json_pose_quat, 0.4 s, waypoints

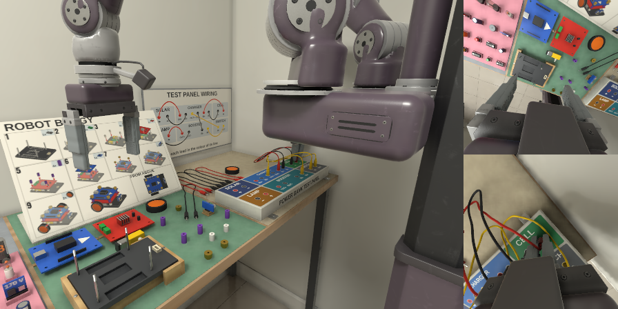R 372 -356 62, 15 -8 -99, -47 -88 0, 11. L 308 401 233, 1 0 -100, 30 -95 0, 94. Base. Camera -158 550 358, 68 -68 -27, -70 -71 1
{"right": {"position": [0.372, -0.356, 0.062], "rotation": [0.023, 0.967, -0.242, 0.081], "gripper": 0.011}, "left": {"position": [0.308, 0.401, 0.233], "rotation": [0.000, -0.988, -0.152, -0.003], "gripper": 0.094}, "base": [0.000, 0.000, 0.000]}

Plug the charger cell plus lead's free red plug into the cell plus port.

{"right": {"position": [0.373, -0.356, 0.063], "rotation": [0.021, 0.967, -0.241, 0.081], "gripper": 0.000}, "left": {"position": [0.309, 0.400, 0.233]}}
